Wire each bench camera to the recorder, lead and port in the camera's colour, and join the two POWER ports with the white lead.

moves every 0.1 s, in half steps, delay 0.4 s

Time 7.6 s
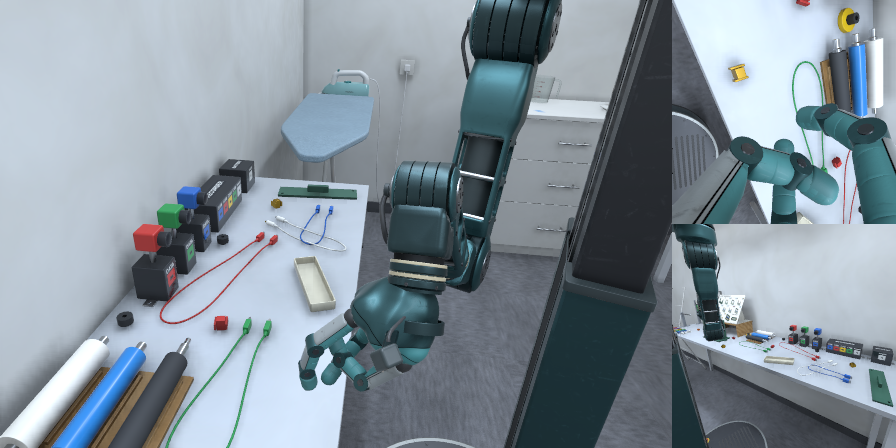C526 R498595354441581498447463576031t500530606i518510653m482510653e548586410

B530497413
B531497411
B531497411
B531497412
B531497412
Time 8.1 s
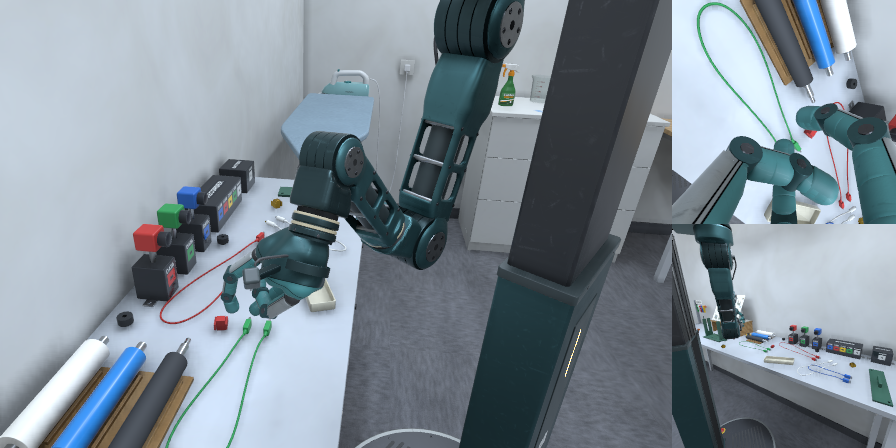C526 R468596391444581516473463589031t500530606i518510653m482510653e532586431

B530497414
B529497415
B529497418
B528497422
B526498426
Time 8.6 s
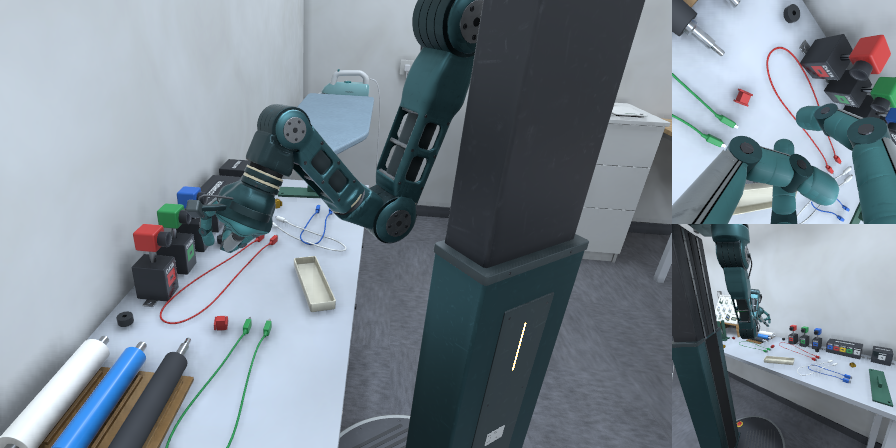C526 R451596437452581533502463593031t500530606i518510653m482510653e525586455

B524498430
B523498434
B521498439
B519498445
B517498451
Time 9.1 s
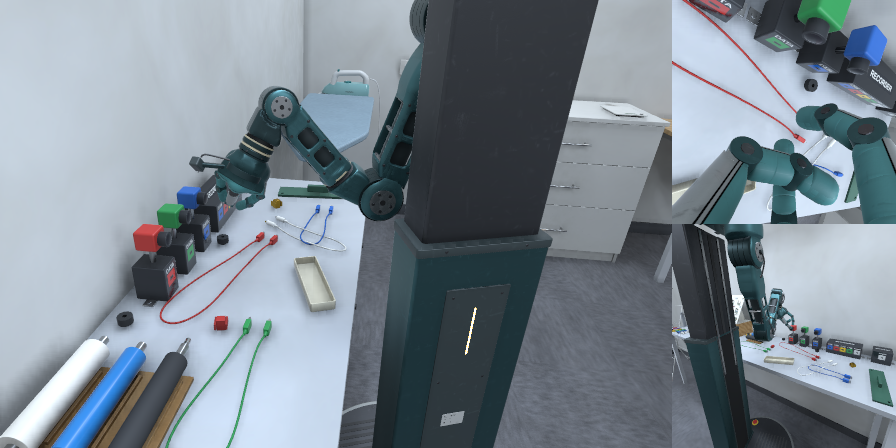C526 R449596480463581545528463589031t500530606i518510653m482510653e524586476

B515499458
B512499466
R500500497 B509499472
B506499478
B504499486
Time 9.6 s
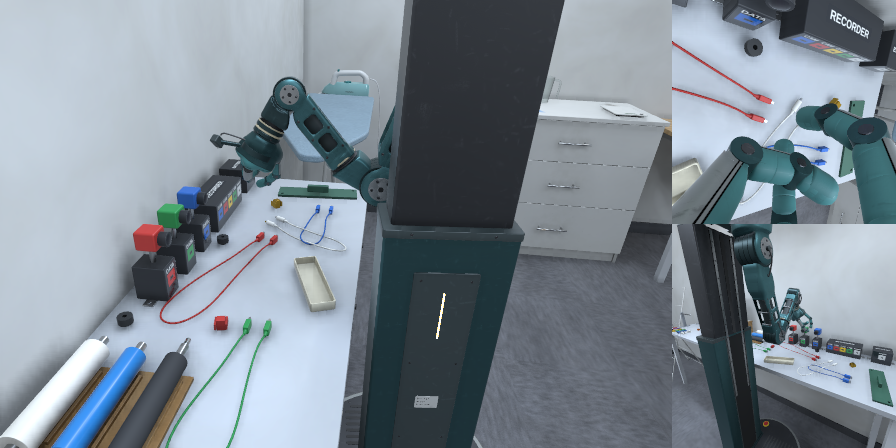C526 R455596511473581552546463581031t500530606i518510653m482510653e528586491

R500500497
hold
hold
hold
hold
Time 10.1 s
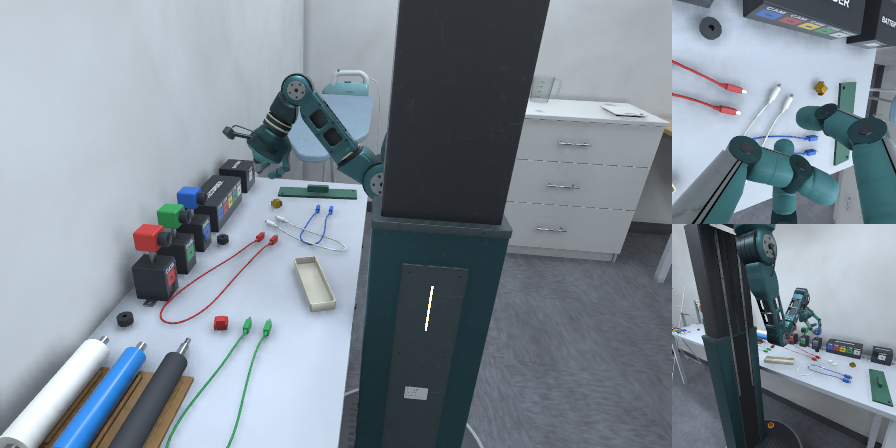C526 R459596521477581554551463577031t500530606i518510653m482510653e530587495

R500504500500500497500 B500500500
R503528500496500483500
R505556497494502468500
R507584495492504455500
R507602495490504451500
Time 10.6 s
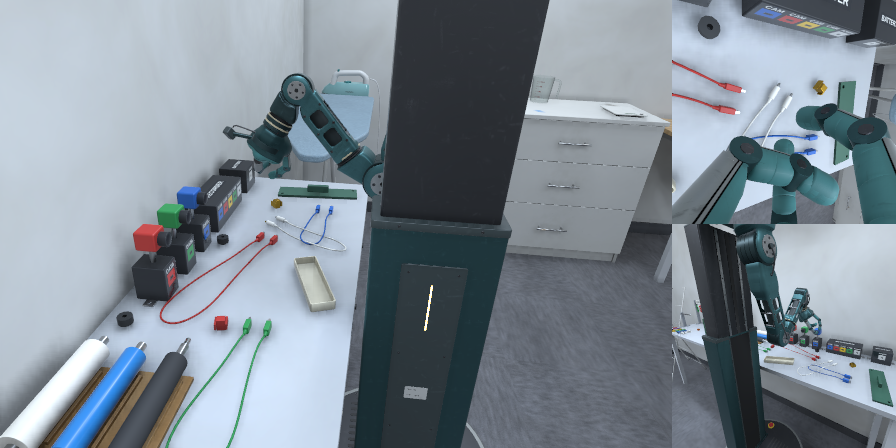C526 R459596521477581554552463577031t500530606i518510653m482510653e529586495

R508608497492502452500
R508600497492502461500
R508582497494500476500
R508562497
R504534498
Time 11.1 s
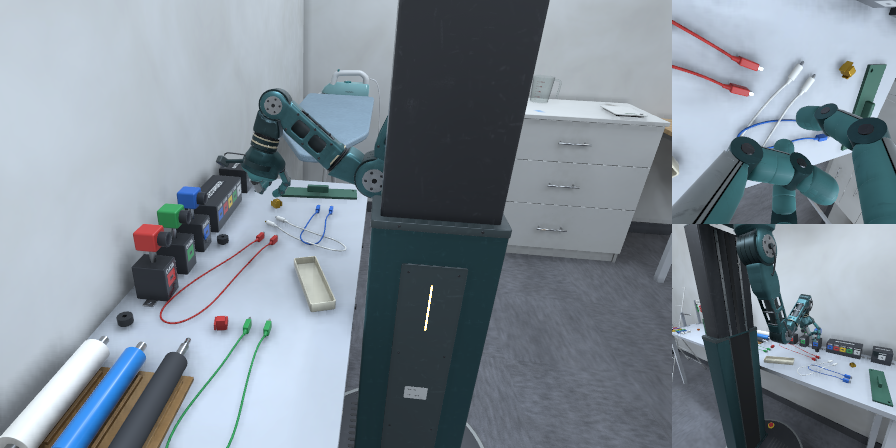C526 R461614520506587549539453579031t500530606i518510653m482510653e522584496

hold
R500502500
hold
R500500500t500496511i503502500m502499500
Rt500482530
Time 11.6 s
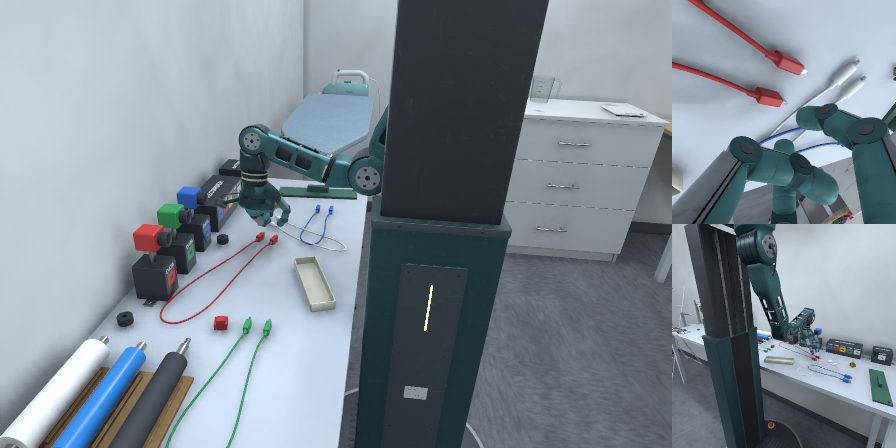C526 R463630520520586546532450580031t500530606i518510653m482510653e522584496

Rt500474535
Rt500473530
Rt500480518
hold
hold
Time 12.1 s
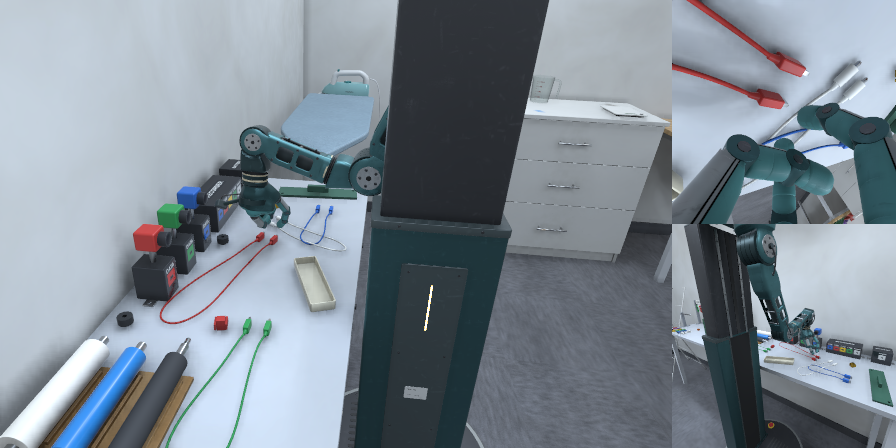C526 R463631520519587546532450580028t500525619i519511653m483510653e522584496

hold
hold
hold
hold
R490508505
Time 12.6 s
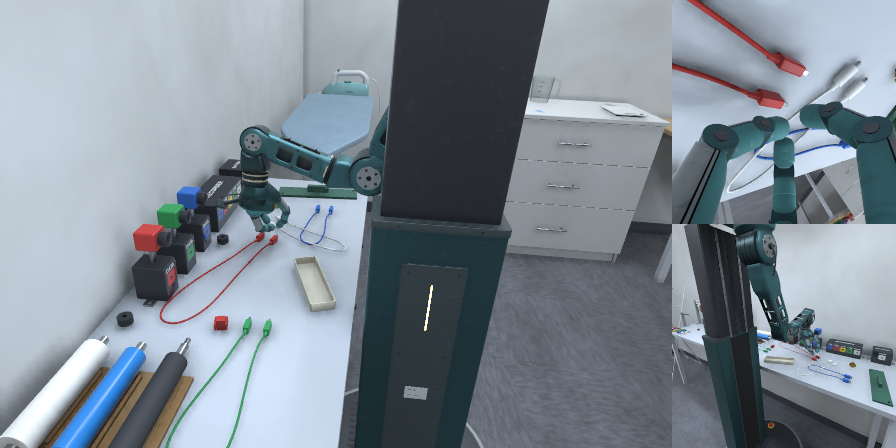C526 R463631520519587546532450580015t500496651i521512653m484509653e522584496

R484516509
R479522511500498500500
R484524509
R489520506
R499516501
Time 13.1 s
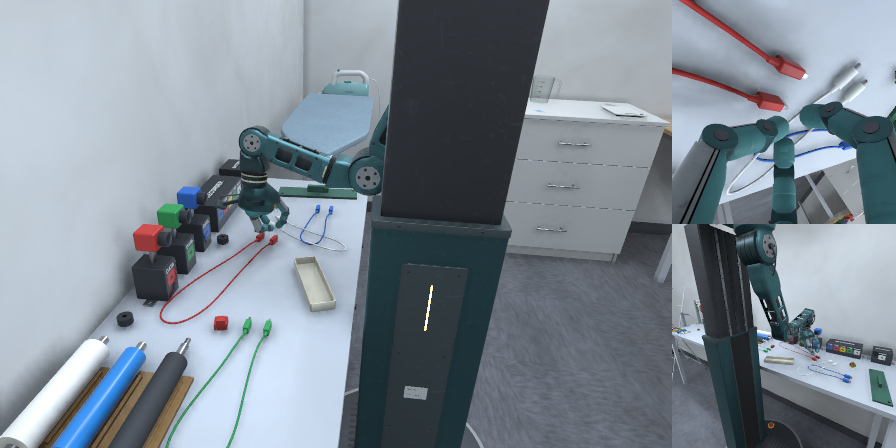C526 R462632520519587546532450580015t500495651i521512653m484509653e521584496

R503512500
R503510500
R500508500
R501508499
R505506497
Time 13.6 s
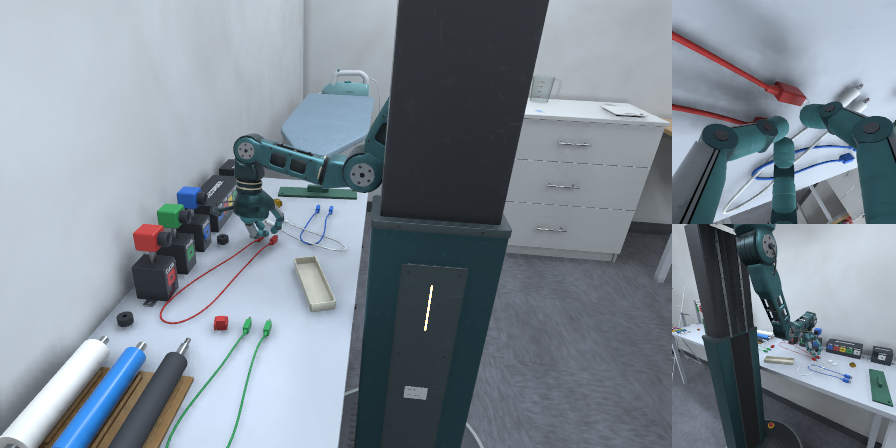C526 R459637522519587547532450581015t500495651i521512653m484509653e519583497

R511504497
R512504495m501500500
R512504495
R512506495
R512506495
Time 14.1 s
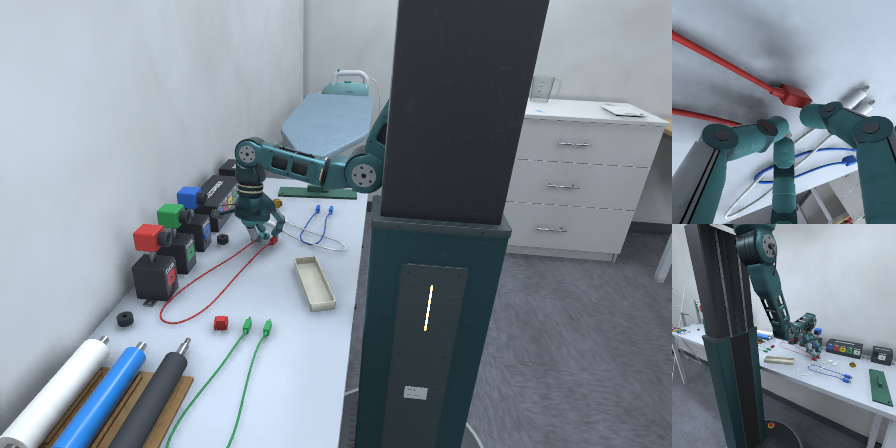C526 R460638521518587547532450580014t500495651i521512653m485509652e520583497

R511504497
R511502497
R514500496t500498500
R515500495t500497501m502499499
R515500495
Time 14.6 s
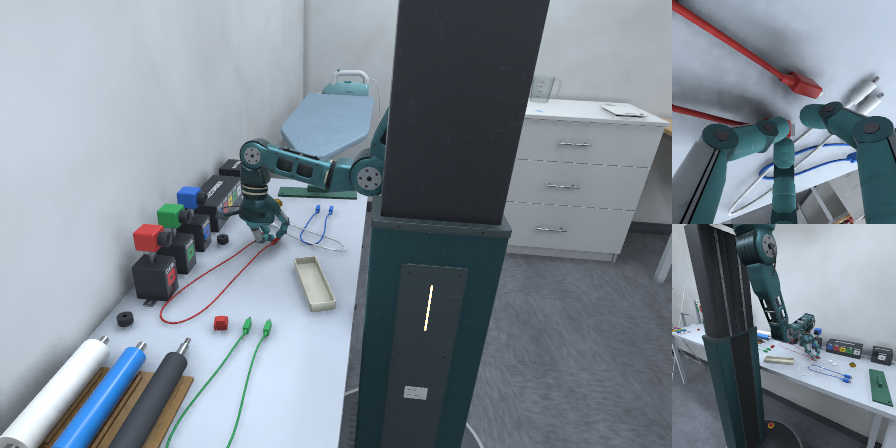C526 R463639520518587547532450581014t500496650i521512653m484509653e522584496

R512498495t500500501m500500499
Rt500501500m499500500
hold
hold
hold
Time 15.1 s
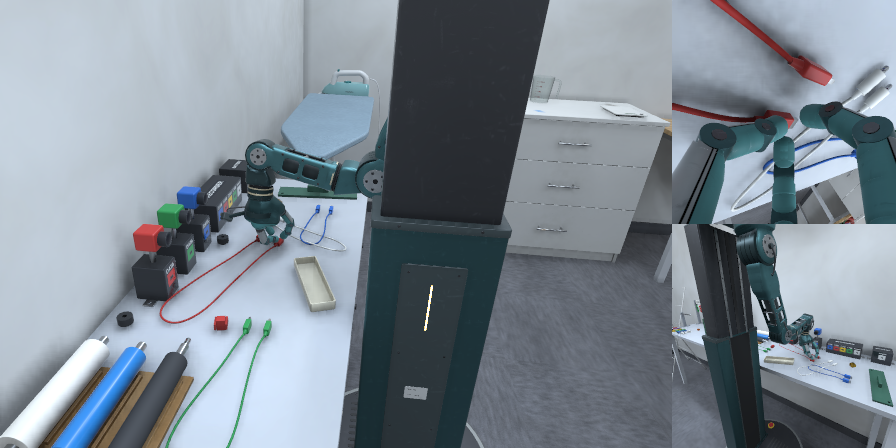C526 R466638519518587546532450581015t500494651i521512653m485508652e526585495

hold
R501502499500496500500
R500504497500494500500
R501510496
R498514496500498500500
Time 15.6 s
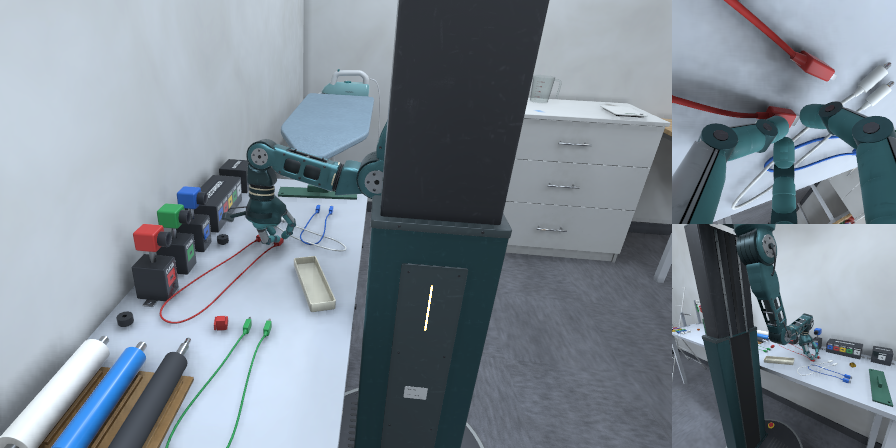C526 R467638519518587546532450581014t500495651i521512653m485509652e526586495

R498518493t500498501
R498518493t500493503
R498514496t500487506
Rt500478511
Rt500470514
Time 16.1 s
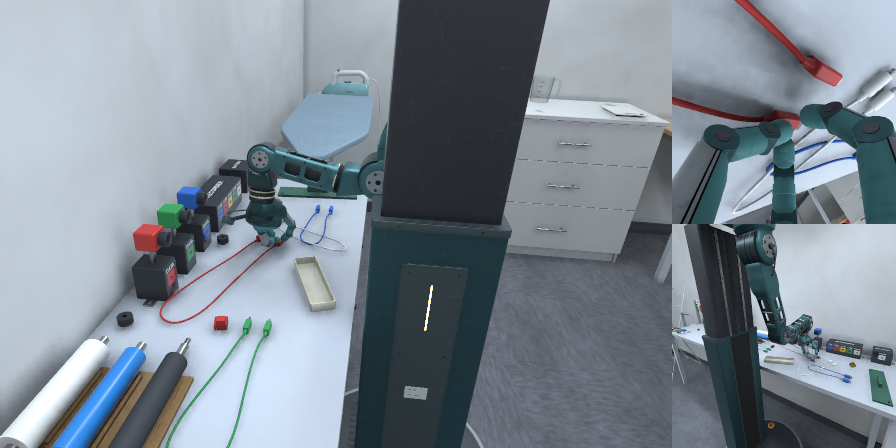C526 R466640518517587547529450581011t500500648i521512653m485509652e527586495

Rt500466514
Rt500485508i493496499m502499500
Rt500516484
hold
Rt500514486
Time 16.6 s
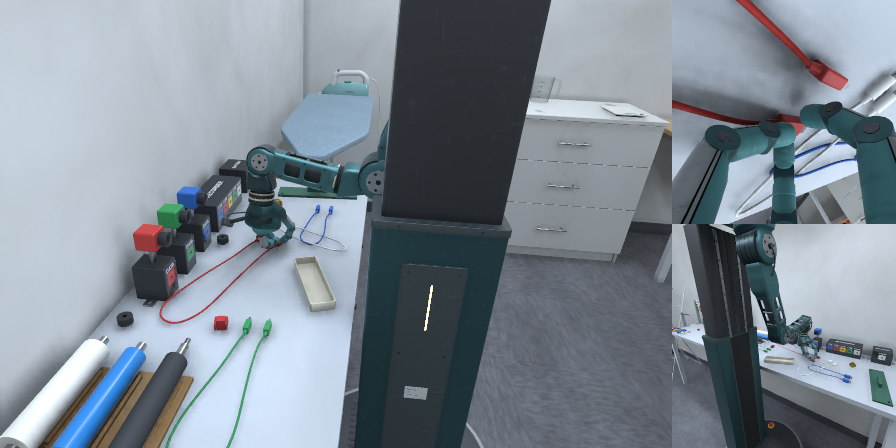C526 R466640517517586548530450581012t500500647i521512653m485509652e526585495

Ri497498500m502499500
Ri496498500m504498499
Ri494497500m505497499
Ri493496499m506497498
Ri492495498m507496498
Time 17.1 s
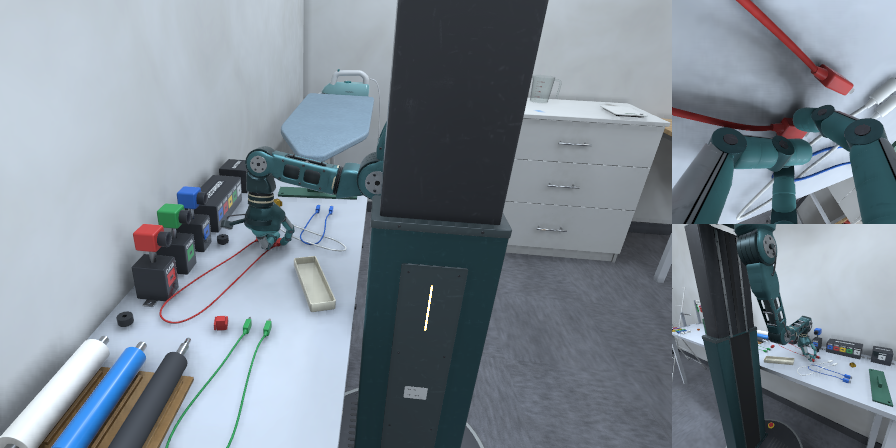C526 R466642517517587547529450581018t500516632i515509652m485509653e526586495

Ri492495496m508496497
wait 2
Rt500512485i483490489m517490490
Ri482490489m519489488
Rt500510485
Rt500504490m518490489
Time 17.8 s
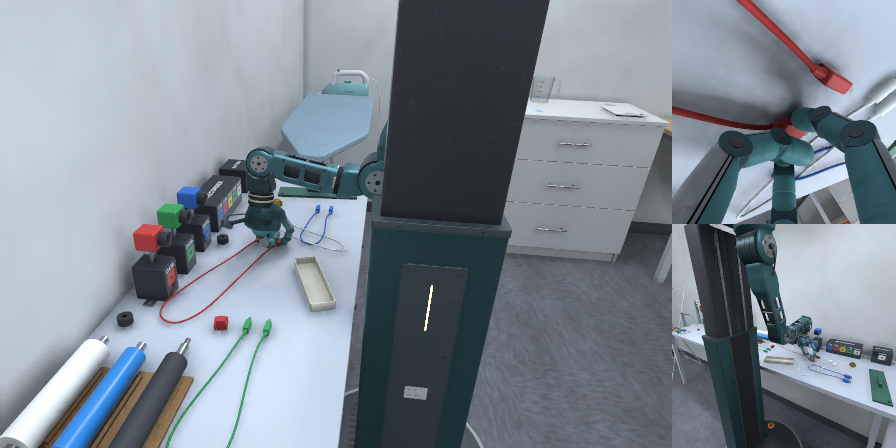C526 R466642517517587547529450581016t500516631i514508654m485508654e526586495

Rt500502492
Rt500501493
Rt500501495
hold
hold
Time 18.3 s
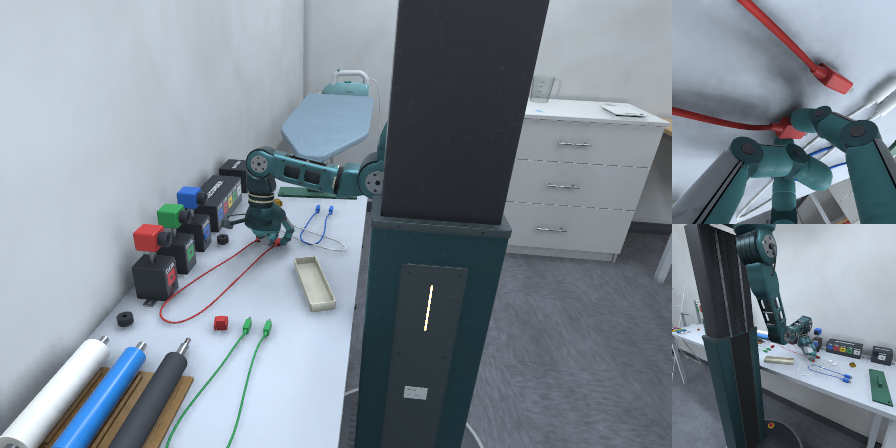C526 R466642517517587547529450581024t500528613i514508653m486508653e526586495

hold
R495474488
R490444475500498500500
R481416461500486500500
R480412456501472501500
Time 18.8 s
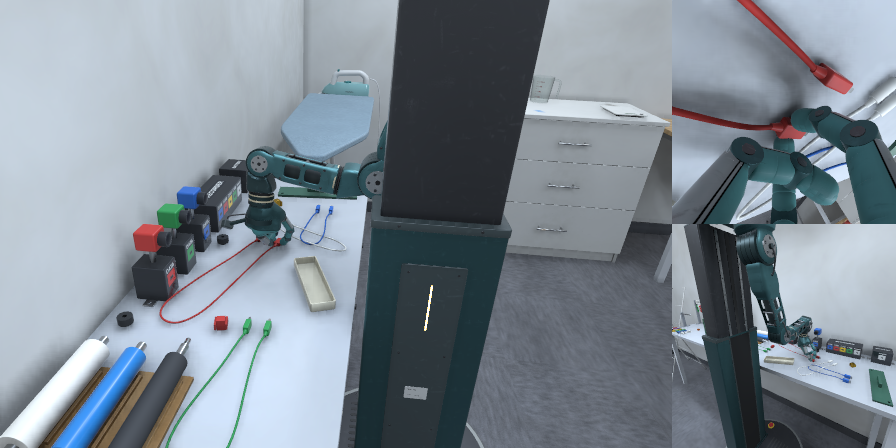C526 R466642517517587547529450581025t500530606i514508653m486508653e526586495

R481428461502454510500
R486454471504440517500
R492474479505432521500
R492484482508430521500
R494492486511430515500
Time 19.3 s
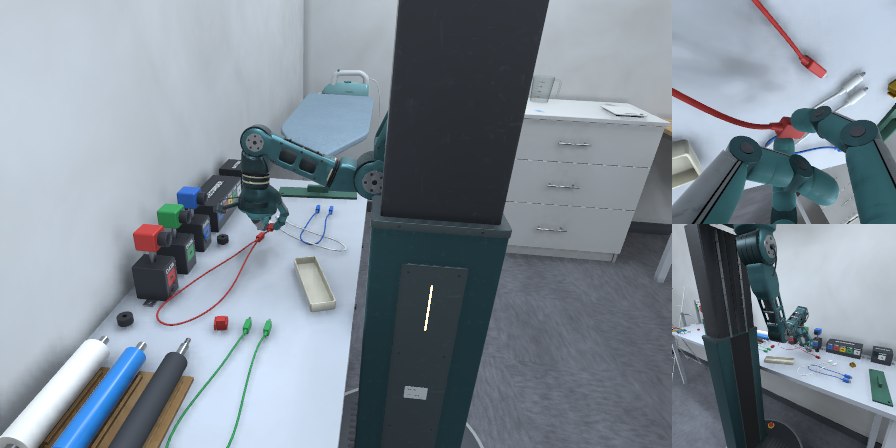C526 R461624509506586550515450585025t500530606i514508653m486508653e524585492

R489494488513430512500
R489496488515430510500
R488496487516430509500
R489496482517430507500
R486494477519430506500
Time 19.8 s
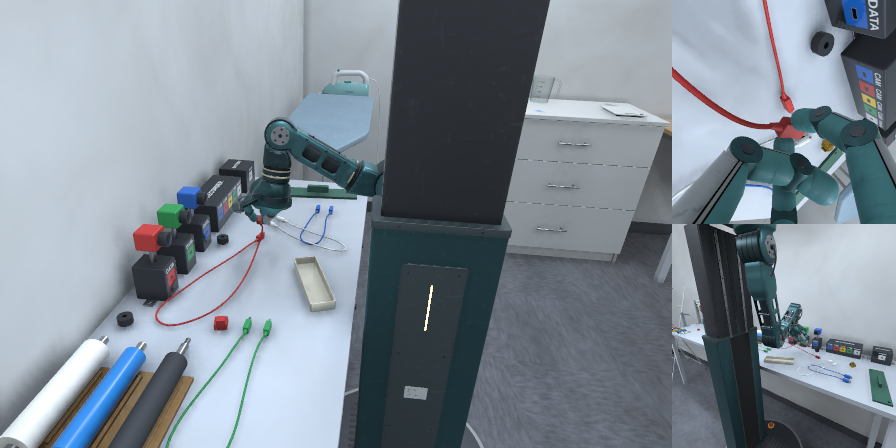C526 R458620504462580546472443577025t500530606i514508653m486508653e536588491

R481492464520428505500
R477492450519430503500
R472492424513440504500
R466492403506454502500
R465492389500472500500
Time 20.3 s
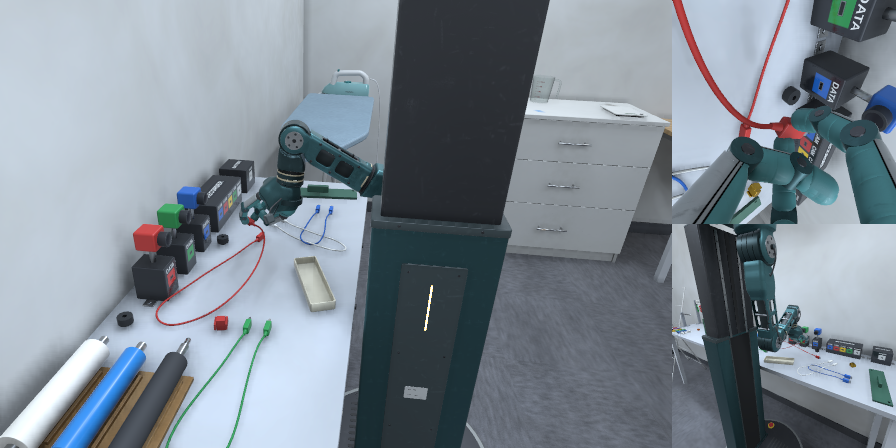C526 R454618498435571525439431538025t500530606i514508653m486508653e542589491

R464494387496488496500
R453508405497498489500
R442524430498500482500
R444532461502500480500
R457530488503498481500
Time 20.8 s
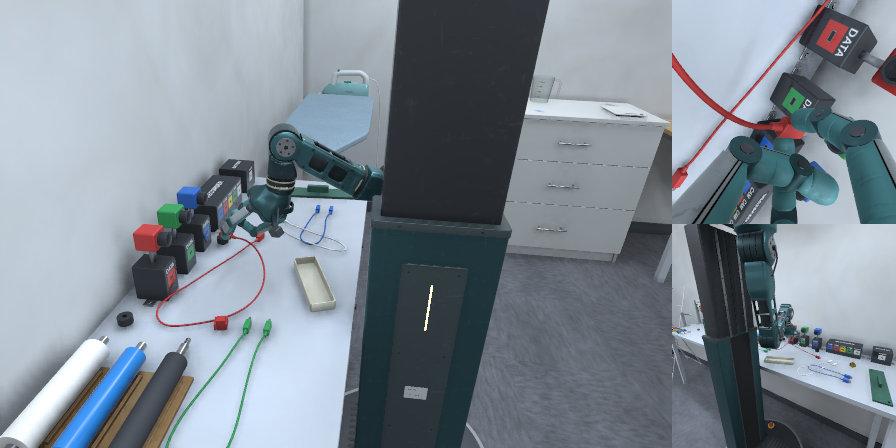C526 R445616474429570504431429512025t500530606i514508653m486508653e534588486

R477518501504498487500
R493506505
hold
hold
hold
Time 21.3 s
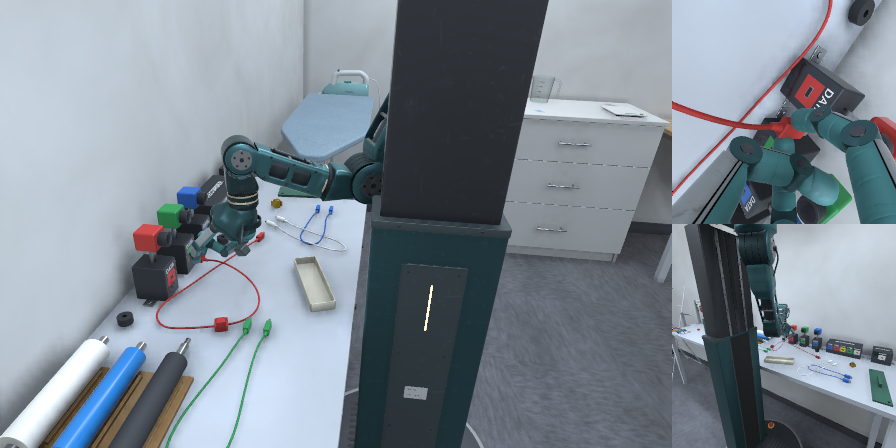C526 R434623464440580505421440511025t500530606i514508653m486508653e517581480

R494510492500500497500
R489522485501500493500
R483534480502498489500
R480538477501498487500
R478530483501498490500
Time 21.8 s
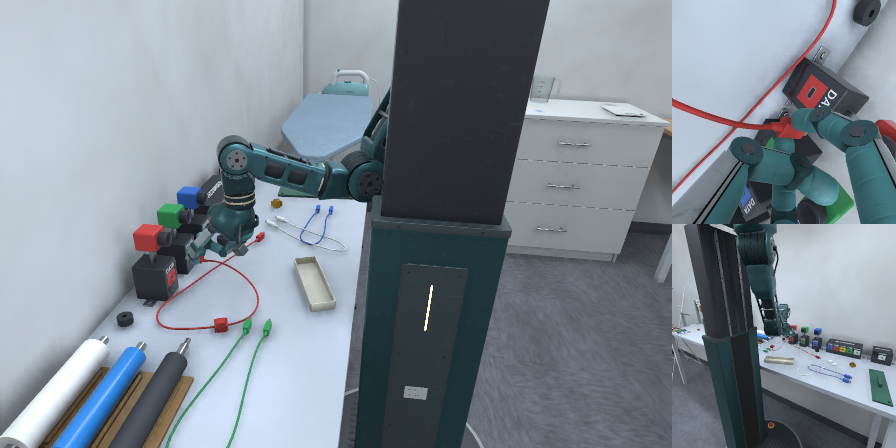C526 R434624464441580505420441511025t500530606i514508653m486508653e516581480

R478520491500500494500
R483510498
R489504501
R490500502
R490500502
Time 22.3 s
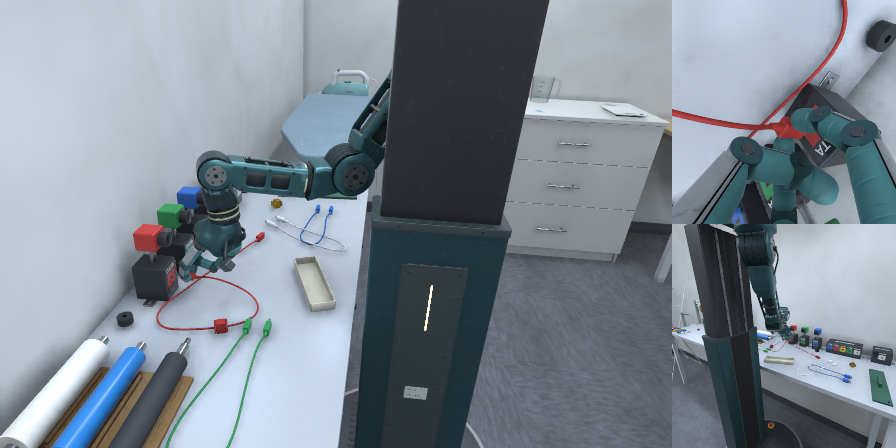C526 R429632460448585506415447509025t500530606i514508653m486508653e507575477

R492498503
R493500505
R492500503
R492500500
R489500501
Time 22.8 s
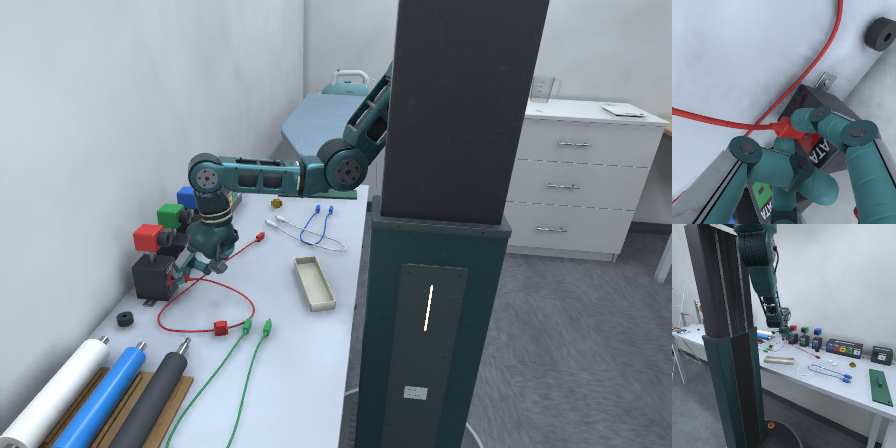C526 R426632460448585505415448509025t500530606i514508653m486508653e505574477

R487500499500500503500
R486500501500500506500
R486500501
R485502502500500506500
R485502502
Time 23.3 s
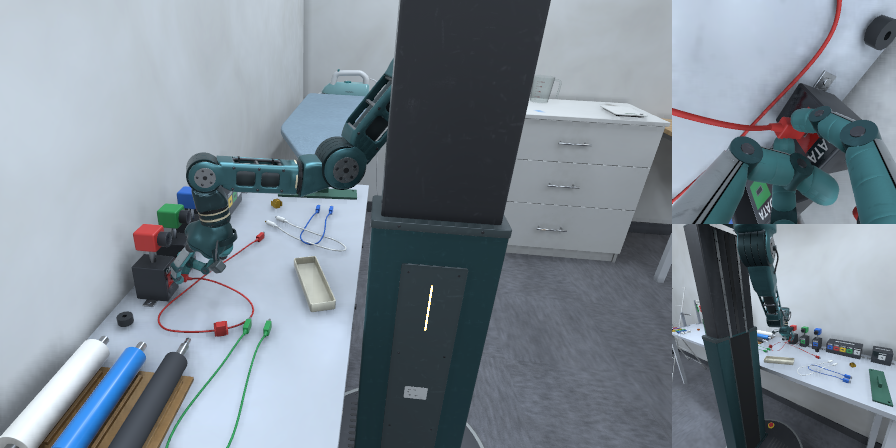C526 R426632460448585505415448509024t500530606i514508653m486508653e504573477

R485498502500500497500
R483494501499500489500
R482496502498500487500
R483500501498500496500
R486504501501500511500
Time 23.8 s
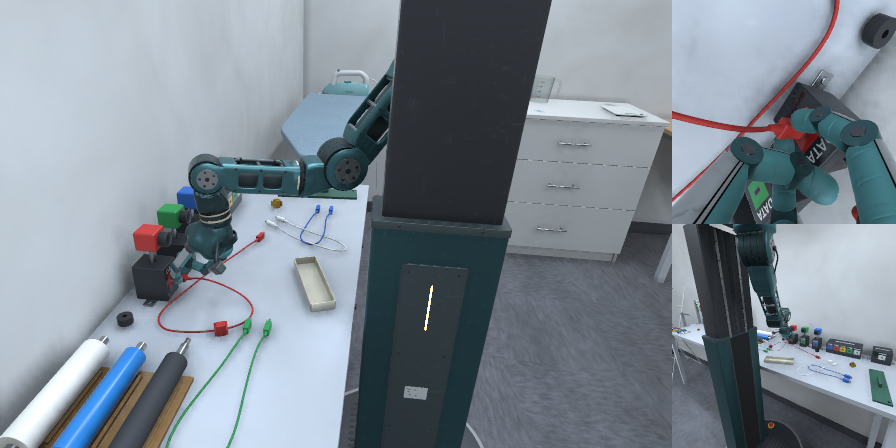C526 R425632460447585505416447509024t500530606i514508653m486508652e504573477

R487508502503500524500
hold
R483502501500502506500
R480496501500502492500
R479494503498500485500
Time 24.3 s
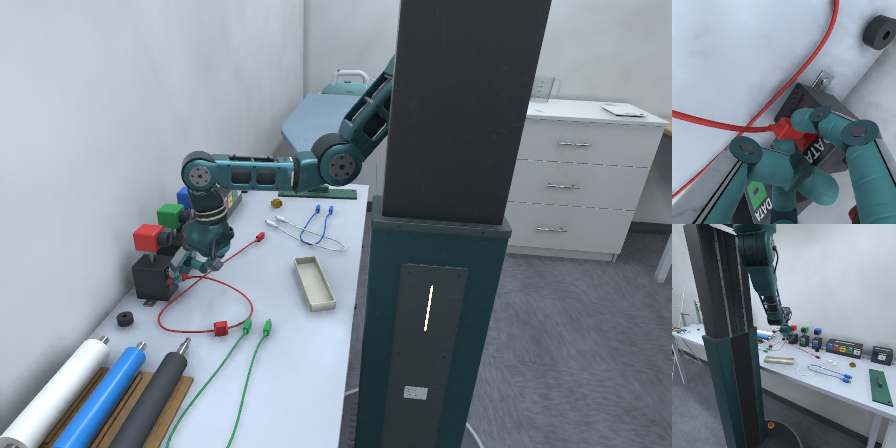C526 R425632460448585505415448509024t500530606i514508653m487508652e501571476

R482498502500500497500
R485504502501500514500
R486504501501500514500
R485500502499500501500
R485498502
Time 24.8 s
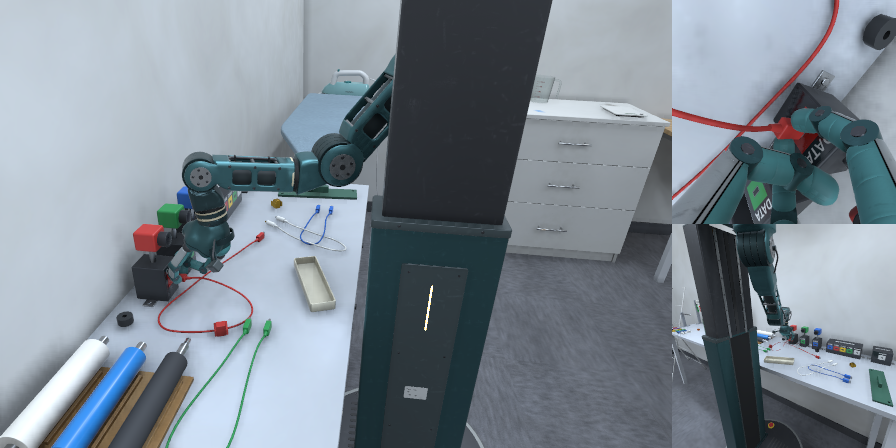C526 R425632460450586505414449509024t500530606i514508653m487508652e501571476

hold
hold
hold
R493500502
R497500500
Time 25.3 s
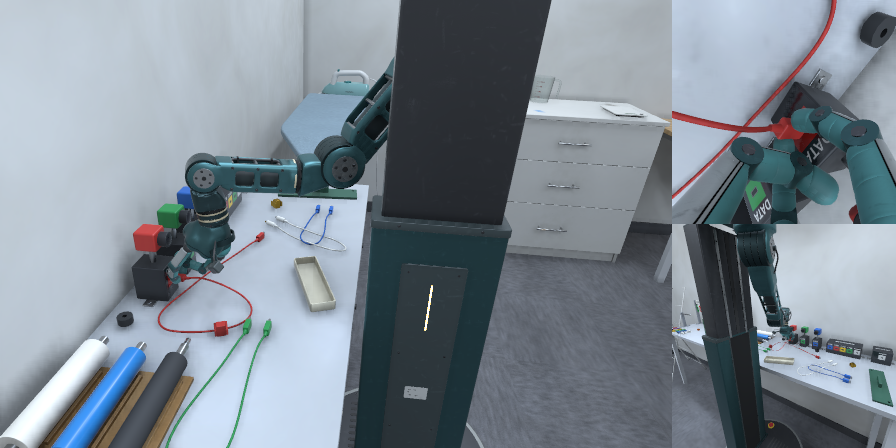C526 R424632460447585505416447509024t500530606i514508653m487508652e503572477

R503500500
R508500500
hold
hold
R507500498
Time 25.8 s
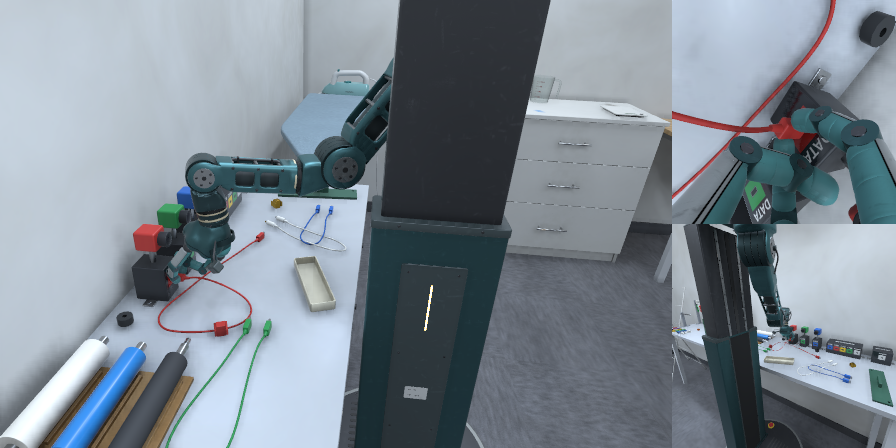C526 R424632460446584505416446509025t500530606i514508653m486508652e504573477

hold
Ri502501499m499500498
Ri507504500m490506499
Ri510506500m490506498
Rm488507499
Ri501501500m498501501
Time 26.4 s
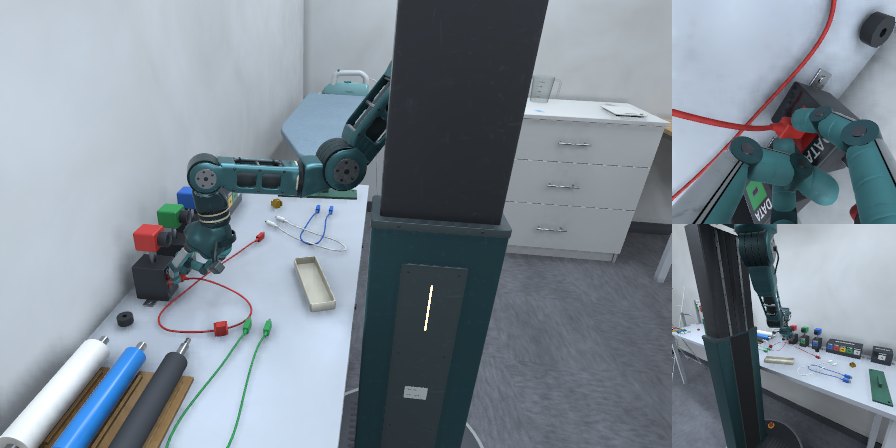C526 R425632460446584505416446509026t500530606i514508653m486508652e505574477

Ri497498500m503498502
Rm506496501
hold
Rm503498500
hold
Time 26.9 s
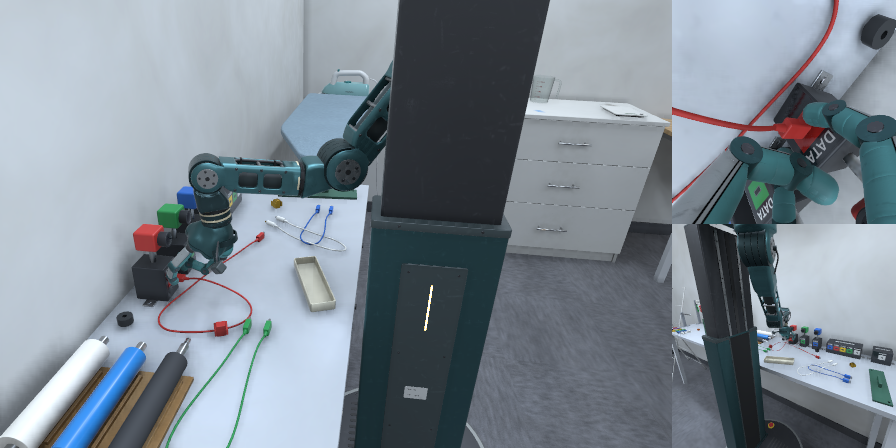C526 R425632460446584505416446509038t500530606i522512653m476514652e505574477

hold
R520482499
R542464498
R563454495496502510500
R571454499493506520500
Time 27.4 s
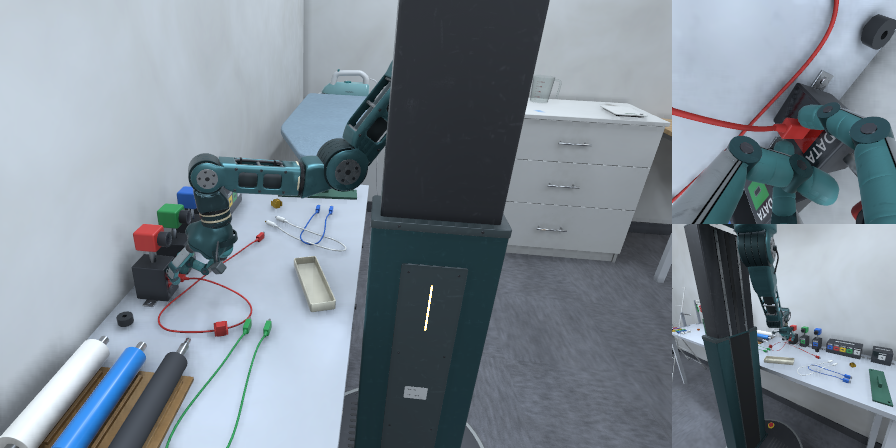C526 R425632460446584505416446509033t500530606i519511653m481511652e505574477

R573462520491526522500
R566468543488546516500
R549480560488562508500
R531490568489568501500
R521496570490570496500
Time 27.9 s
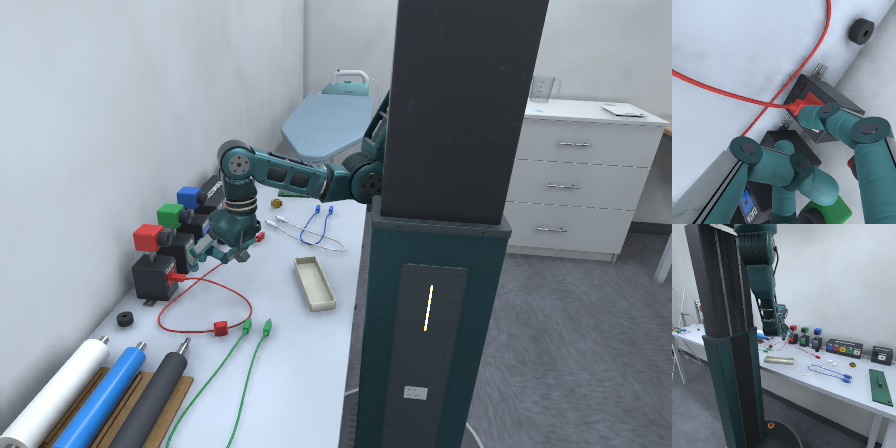C526 R440622461438578506423438517033t500530606i519511653m481511652e522583480

R520498571490570496500
R521498572491570495500
R521498572491570495500
R518496573493570493500
R518496573491570492500
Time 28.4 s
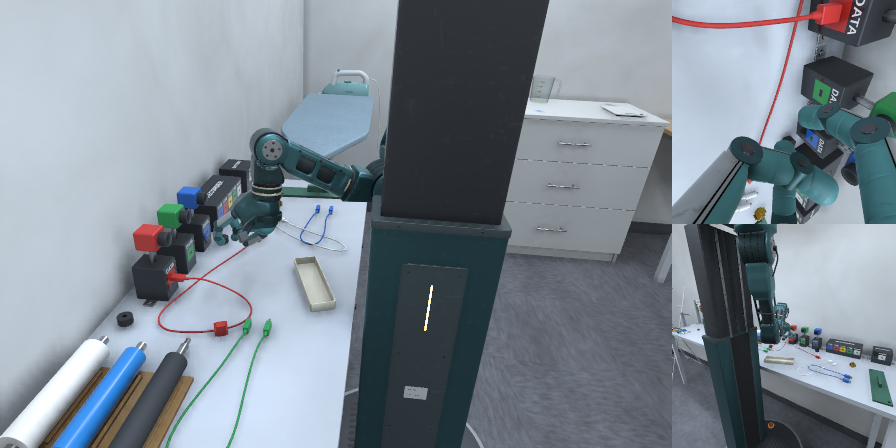C526 R449619478448579532448441561033t500530606i519511653m481511652e530586485

R518498573492570491500
R517500574495570490500
R517504577496568486500
R516510578495566485500
R510528579496556486500
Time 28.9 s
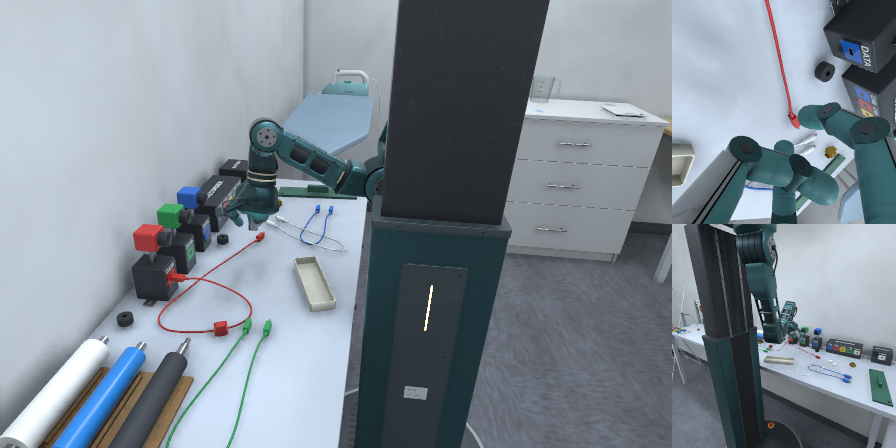C526 R454618495475584548486448584033t500530606i519511653m481511652e527586488

R500544575498544487500
R496550558500524492500
R492546539
R495530517501500501500
hold
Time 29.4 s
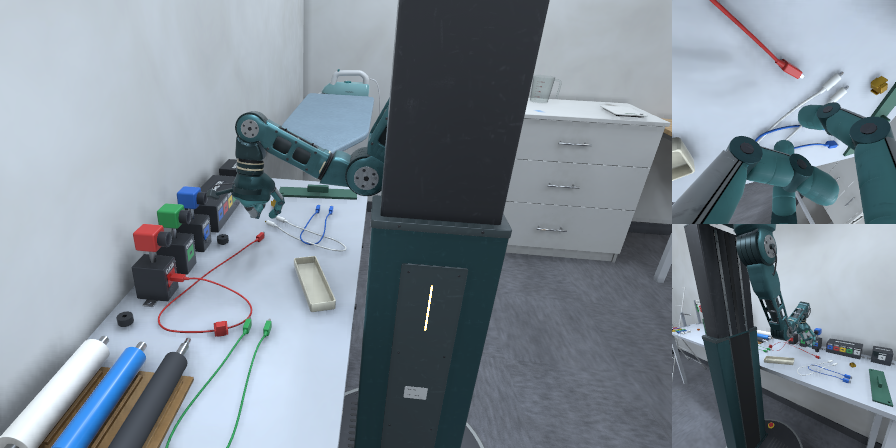C526 R459624517516587547530450581033t500530606i519511653m481511652e518582495

R500500500
hold
hold
hold
Rt500489523i501501499m503498500
